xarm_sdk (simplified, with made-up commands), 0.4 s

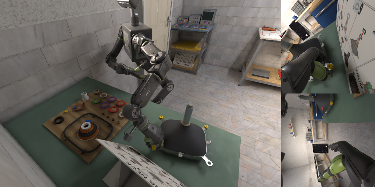R 14 256 173, -94 11 34, -12 80 -59, 96, tips 15 -12 123, 21 106 124, 4 106 125, -13 107 122, -28 104 102. L 186 786 54, 0 -1 -100, 81 -59 1, 16, tips 15 -25 124, 15 -69 126, 7 -44 74, -10 -40 66, -22 -39 60. Base. Camera 339 1089 650, -24 -75 -62, -95 32 -3
right.set_servo_cartesian([13.6, 256.4, 173.2, -60.2, -47.1, 60.8])
right.set_gripper_position(850)
right.move_thumb(15.0, -12.0, 123.1)
right.move_index(21.1, 105.7, 124.2)
right.move_middle(4.0, 106.3, 125.3)
right.move_ring(-12.5, 106.7, 121.6)
right.move_little(-28.1, 104.4, 102.2)
left.set_servo_cartesian([186.2, 785.8, 53.7, 179.6, 0.2, 53.9])
left.set_gripper_position(142)
left.move_thumb(14.7, -25.3, 124.2)
left.move_index(15.1, -68.5, 125.5)
left.move_middle(6.7, -44.1, 74.2)
left.move_ring(-9.7, -39.9, 65.6)
left.move_little(-21.5, -39.0, 59.5)
base.move(0.0, 0.0, 0.0)

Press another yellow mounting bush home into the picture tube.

right.set_servo_cartesian([13.5, 256.6, 173.1, -60.2, -47.1, 60.8])
left.set_servo_cartesian([185.1, 784.0, 53.4, 179.5, 0.3, 53.9])
left.set_gripper_position(46)
left.move_thumb(14.8, -32.1, 124.2)
left.move_index(15.1, -61.5, 125.6)
left.move_middle(6.6, -44.0, 74.2)
left.move_ring(-9.8, -39.8, 65.6)
left.move_little(-21.3, -39.0, 59.6)
